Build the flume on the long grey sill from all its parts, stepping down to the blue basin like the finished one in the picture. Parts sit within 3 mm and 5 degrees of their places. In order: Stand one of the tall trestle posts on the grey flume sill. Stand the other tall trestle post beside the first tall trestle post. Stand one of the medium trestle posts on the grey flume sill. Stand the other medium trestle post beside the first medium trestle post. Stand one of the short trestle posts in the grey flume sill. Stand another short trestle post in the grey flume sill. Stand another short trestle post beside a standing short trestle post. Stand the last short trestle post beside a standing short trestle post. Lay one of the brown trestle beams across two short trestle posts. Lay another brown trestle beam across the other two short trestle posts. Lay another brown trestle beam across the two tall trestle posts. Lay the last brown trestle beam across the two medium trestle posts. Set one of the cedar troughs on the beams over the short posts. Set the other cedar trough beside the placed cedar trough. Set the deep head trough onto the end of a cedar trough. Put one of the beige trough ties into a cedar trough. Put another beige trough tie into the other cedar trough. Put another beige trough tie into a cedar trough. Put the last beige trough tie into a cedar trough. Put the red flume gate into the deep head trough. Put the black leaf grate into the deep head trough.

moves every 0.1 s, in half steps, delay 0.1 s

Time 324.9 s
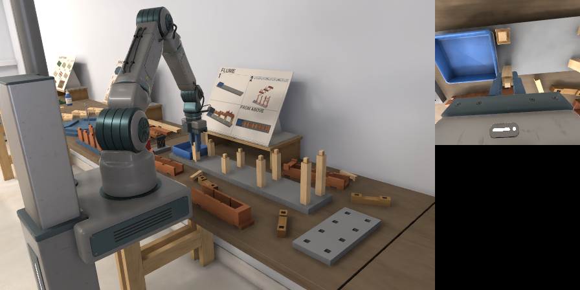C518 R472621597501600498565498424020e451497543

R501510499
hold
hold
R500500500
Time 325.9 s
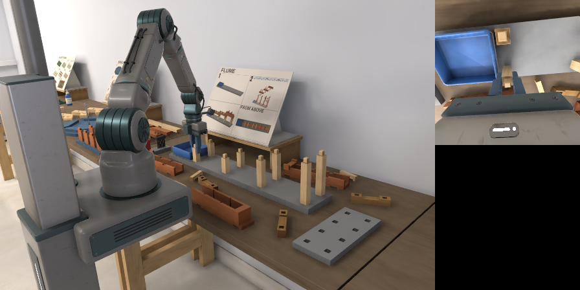C518 R472622597501600498565498424032e451497543

hold
R500494500
R501476499
R501452499
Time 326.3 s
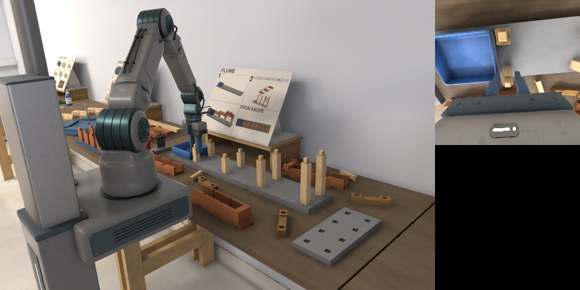C518 R472621597501600498565498424031e451497542

R499418499
R486402500500506500500
R451414506500526500500
R415448511500548500500
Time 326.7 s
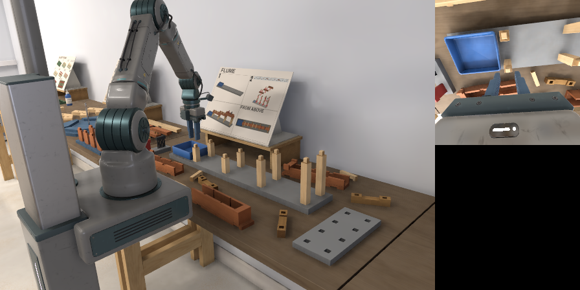C518 R468604597501600499560499420031e446488534

R389480516499562501500
R380500516499568501506
R379512515500568500500
R379518515500570500500
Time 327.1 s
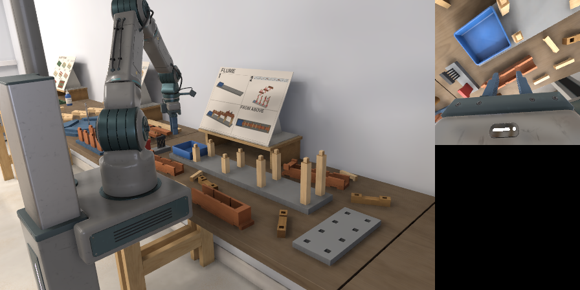C518 R445602601500600499518499402037e432487535

R379524515500570500500
R379528515500570500500
R379530515500568500500
R379530515500568500500
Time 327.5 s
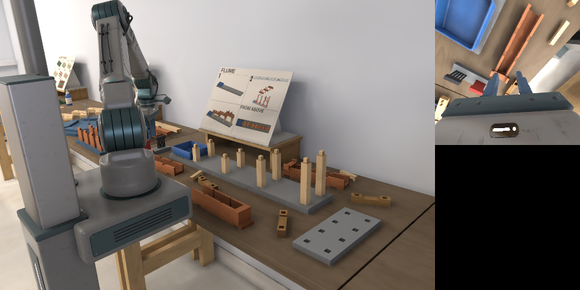C518 R420607604500600499470499405037e415492537

R380530513500570500500
R389538513500566500500
R413562511500550500500
R442580509500534500500
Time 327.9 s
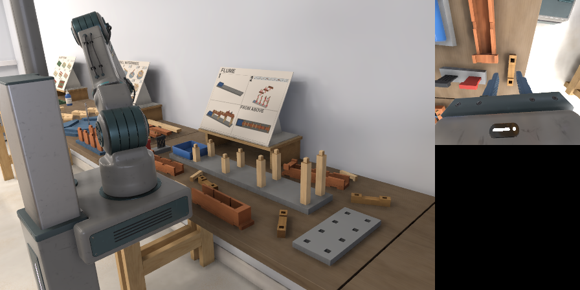C518 R398616607500600499432499427037e399501539

R473574505501518501500
R492552500
R501528499
R501516499
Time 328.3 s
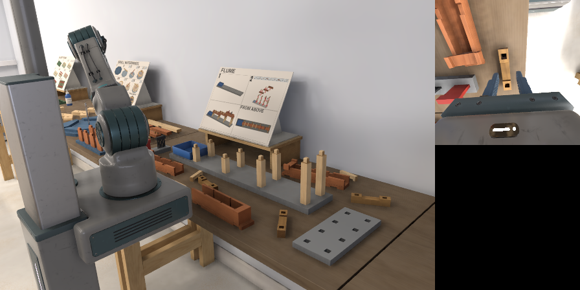C518 R395628607500600499426499432037e396509543

R500508500
R500506500
hold
R500500500
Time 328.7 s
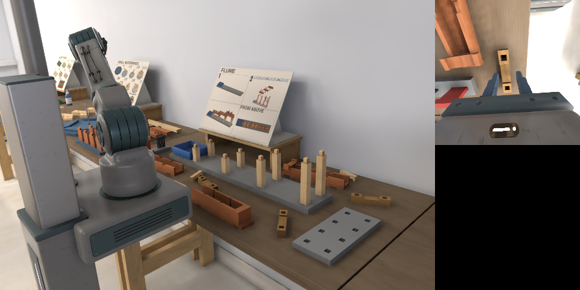C518 R395629607500600499427499432037e396509544

hold
hold
R504516501
R507532504499500499500
R507536504
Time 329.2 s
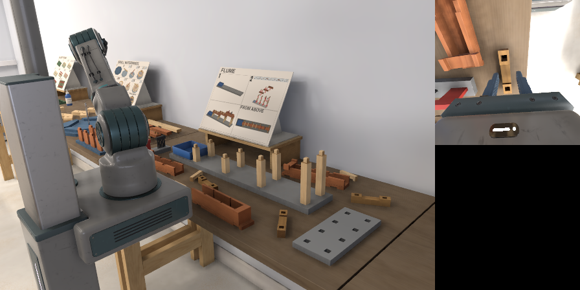C518 R395632608500600499427499432037e396512545

R503528503
R500518500
R500510500
hold
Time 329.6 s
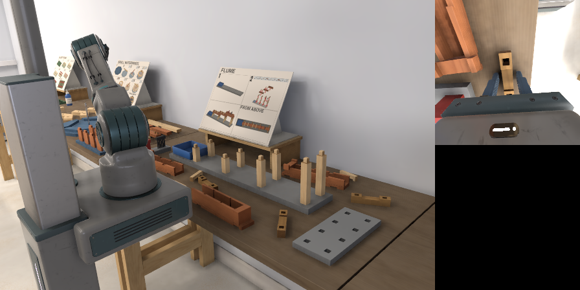C518 R396636608500600499427499432037e396515547

hold
R500500500500500500472
hold
hold
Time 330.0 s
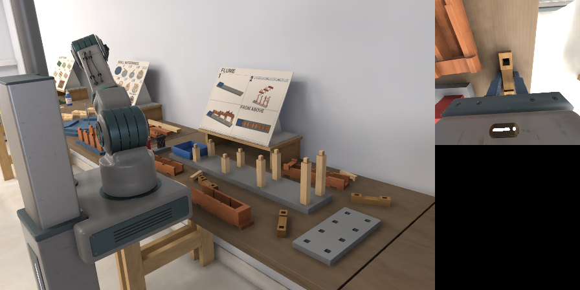C518 R396637608500600499427499432021e396515547

hold
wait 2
R503476500
R510450498500496500500
R527418498501486501500
